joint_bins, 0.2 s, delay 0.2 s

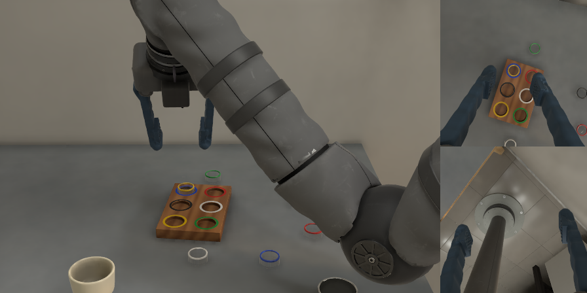R joints 107 16 -89 92 146 -117 88, 492 0 311, 0 0 -100, 46 -89 0, 124. L joints 29 15 29 103 141 152 76, 564 449 119, 47 -18 -87, -37 -93 0, 50. Camera -169 709 457, 83 -36 -42, -40 -91 -1

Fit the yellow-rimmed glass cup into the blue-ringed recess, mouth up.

done
